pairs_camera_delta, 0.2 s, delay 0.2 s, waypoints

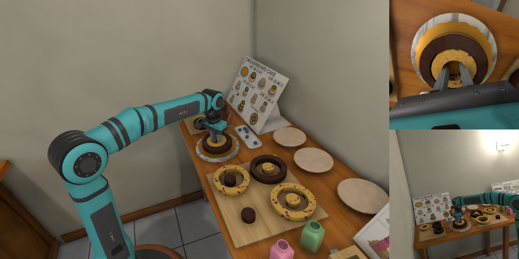R 105 56 1061, 16 81 56, -69 -32 65, 26. Base. Camera 702, -16 -81 -56

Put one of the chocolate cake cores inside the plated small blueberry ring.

position x=-2 y=-8 z=-6 rotation rx=+0.0 ry=+0.0 rz=+0.0 grip=-10 | base forward=+1 left=+0 turn_left=+0.0
